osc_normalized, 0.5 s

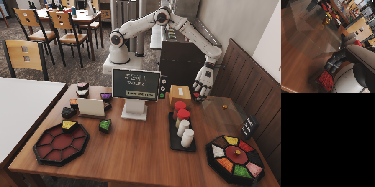R 328 599 36, -3 -24 -97, 99 -14 0, 69, tips 21 21 177, 34 111 178, 9 112 178, -14 57 94, -30 56 84. Base. Camera 1275 241 719, -80 -4 -60, -8 100 5

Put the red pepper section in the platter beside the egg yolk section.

[0.000, 0.000, 0.000, 0.000, 0.000, 0.000, 0.44, 0.000, 0.067, -0.010, -0.005, -0.055, -0.004, -0.006, -0.060, -0.009, 0.000, 0.000, 0.000, 0.000, 0.000, 0.000, 0.000, 0.000, 0.000]
